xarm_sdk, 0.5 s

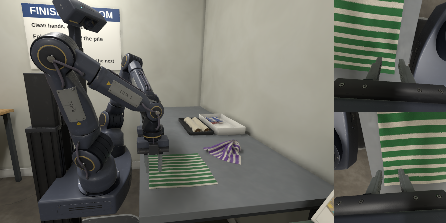R 272 -217 45, 3 0 -100, 100 0 3, 35. L 271 -81 45, 2 0 -100, -100 0 -2, 36. Base. Camera 228 -818 401, 15 96 -22, 99 -15 1
right.set_servo_cartesian([271.7, -216.9, 45.0, 178.4, -0.1, 90.1])
right.set_gripper_position(272)
left.set_servo_cartesian([270.8, -80.8, 44.8, -178.7, 0.0, -89.8])
left.set_gripper_position(280)
base.move(0.0, 0.0, 0.0)

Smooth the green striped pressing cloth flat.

right.set_servo_cartesian([266.3, -216.3, 18.1, 178.3, -0.1, 90.1])
left.set_servo_cartesian([266.3, -79.2, 17.7, -178.6, -0.1, -89.7])
base.move(0.0, -0.1, 0.0)
